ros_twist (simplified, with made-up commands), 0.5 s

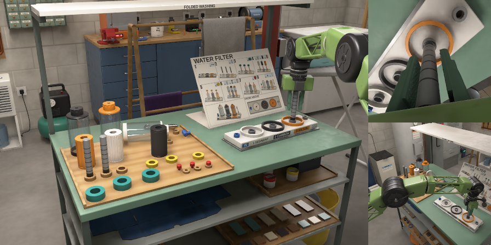R 1070 -379 83, 0 0 -100, -45 -89 0, 32. Base. Camera -22 571 592, 85 -37 -38, -40 -92 0

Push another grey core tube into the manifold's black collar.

twist: {linear: {x: 0.000, y: 0.000, z: 0.096}, angular: {x: 0.00, y: 0.00, z: 0.00}}
gripper: {position: 0.032}
cmd_vel: {linear: {x: 0.000, y: 0.000}, angular: {z: 0.000}}
